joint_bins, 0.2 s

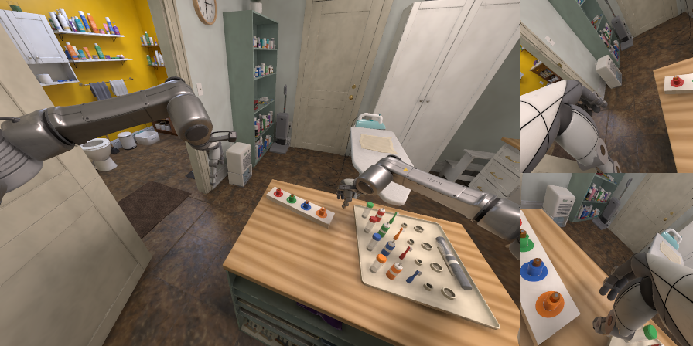R joints 43 72 -44 91 -127 58 -134, 671 -420 123, 3 -1 -100, 97 -22 3, 35, tips 14 25 134, 25 76 135, 7 76 135, -11 43 71. L joints 89 53 -65 100 -113 84 -114, 638 92 337, 0 0 -100, -100 0 0, 104, tips 9 10 133, 25 -112 135, 6 -113 135, -11 -113 131. Torso joints 786. Base. Camera 145 -9 662, 82 -7 -57, -8 -100 0

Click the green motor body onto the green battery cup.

113 149 131 133 142 112 120 87 128 128 128 128 128 128 128 128 128 128 128 128 128 128 128 128 128 128 128 255 128 128 128 128 128 128 128 128 128 128 128 128 128 128 128 128
